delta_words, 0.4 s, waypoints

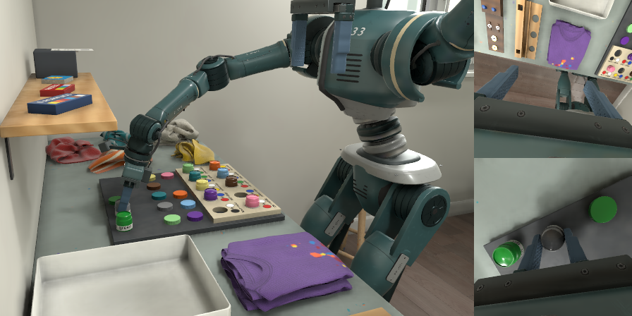R -284 446 1017, -31 95 -4, -16 -1 99, 37. L 128 51 693, 0 100 0, -36 0 93, 110. Base. Camera 1213, 1 30 96, 100 -2 0

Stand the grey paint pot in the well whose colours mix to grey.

R right 133 up 30 away 8 tipaway 0 close 6 L right 0 B500500500
